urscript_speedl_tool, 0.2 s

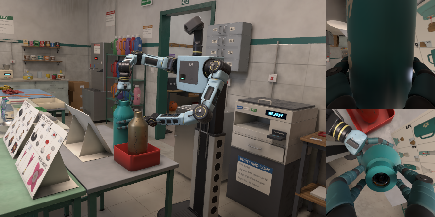R -237 280 1603, 0 100 0, -98 0 -21, 66, tips 18 -41 131, 19 41 131, -19 41 131, -19 -42 131. L -226 417 1599, -86 25 45, -47 0 -88, 112, tips 18 69 128, 19 -68 129, -19 -71 127, -19 72 127. Base. Camera 590, 1 19 98, 100 -5 0

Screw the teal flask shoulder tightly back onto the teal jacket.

speedl(in_tool([0.004, -0.002, 0.003, 0.00, 0.00, 0.00]), a=5) # right
rq_move(121) # right
set_thumb([0.000, 0.029, 0.000]) # right
set_index([0.000, -0.031, 0.000]) # right
set_middle([0.000, -0.027, 0.000]) # right
set_ring([0.000, 0.028, 0.000]) # right
speedl(in_tool([0.000, 0.000, 0.000, 0.00, 0.00, 0.00]), a=5) # left
rq_move(11) # left
set_thumb([0.000, 0.000, 0.000]) # left
set_index([0.000, 0.000, 0.000]) # left
set_middle([0.000, 0.000, 0.000]) # left
set_ring([0.000, 0.000, 0.000]) # left
set_base([0.000, 0.000, 0.00])
